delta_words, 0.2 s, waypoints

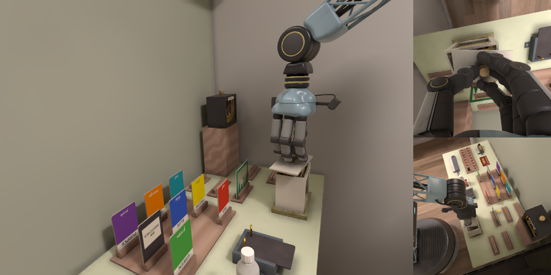R 226 217 582, -3 100 -3, -66 -4 -75, 15, tips 0 -16 175, 30 -1 176, 0 23 179, -30 0 175. Base. Camera 386, -2 27 96, 100 6 0

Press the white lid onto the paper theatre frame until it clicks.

R right 12 down 1 away 15 ccw 11 close 14t500507498i500500500m500485495r500500500 B499500500
